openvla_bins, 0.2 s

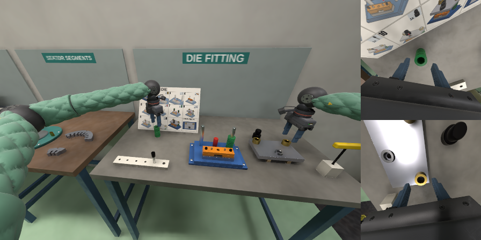R 565 84 620, 0 87 49, 5 -49 87, 55. L -149 16 735, 1 87 48, 69 35 -64, 56. Base. Camera 471, 0 -87 -49

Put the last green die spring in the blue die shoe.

128 128 128 128 128 128 128 128 136 133 128 128 128 129 128 128 128
